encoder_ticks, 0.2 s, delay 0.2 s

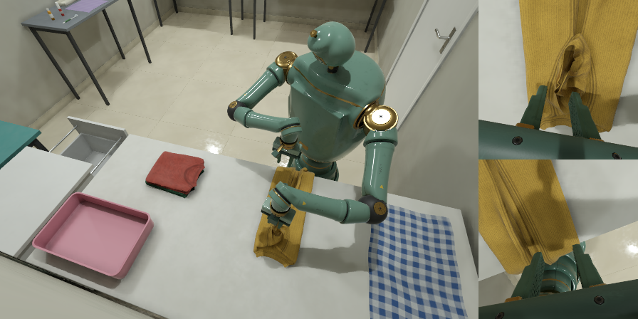R joints 80 3 -79 114 125 -135 -49, 328 44 102, 0 0 -100, 45 -89 0, 40. L joints 73 40 -60 94 113 -123 -66, 539 227 76, 2 -4 -100, -41 91 -5, 32. Torso joints 263. Base. Camera 858 490 964, -34 -52 -78, -81 58 -3
2959,2085,1146,3350,3469,508,1489,40,2877,2504,1367,3121,3335,644,1293,32,263,0,0,2048

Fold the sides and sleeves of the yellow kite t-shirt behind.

2958,2085,1146,3351,3469,508,1489,40,2873,2480,1346,3092,3317,636,1295,32,263,0,0,2048
